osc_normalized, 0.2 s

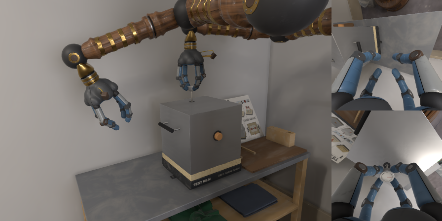R 741 -29 421, 0 0 -100, 11 99 0, 37, tips 0 -28 178, 28 0 178, 0 29 178, -28 -1 178. L 662 374 347, 2 -45 -89, -67 65 -35, 53, tips 0 36 179, 36 0 179, 0 -36 179, -36 0 179. Base. Camera -170 613 600, 85 -46 -26, -49 -87 -5

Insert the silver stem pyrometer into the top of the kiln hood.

[-0.001, -0.004, -0.106, 0.000, 0.000, 0.000, 0.78, 0.000, 0.000, 0.000, 0.000, 0.000, 0.000, 0.000, 0.000, 0.000, 0.000, 0.000, 0.000, 0.000, 0.000, 0.000, 0.000, 0.000, 0.000, 0.46, 0.000, 0.000, 0.000, 0.000, 0.000, 0.000, 0.000, 0.000, 0.000, 0.000, 0.000, 0.000, 0.000, 0.000, 0.000]
